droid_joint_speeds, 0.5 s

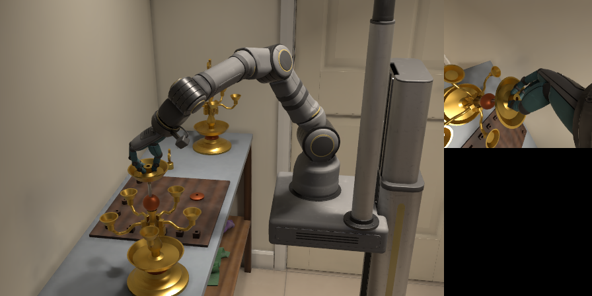R joints -14 27 50 78 -59 74 56, 448 315 330, 4 -25 -97, 99 17 -1, 11, tips 11 25 104, 19 48 104, 0 50 105. Torso joints 490. Base. Camera 77 1316 857, 17 -89 -42, -98 -18 -2

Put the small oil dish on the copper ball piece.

[0.01, 0.00, -0.01, 0.05, -0.01, -0.05, 0.04, 1.00, 0.000, 0.000, 0.000, 0.000, 0.000, 0.000, 0.000, 0.000, 0.000, 0.000, 0.000, 0.000, 0.000]
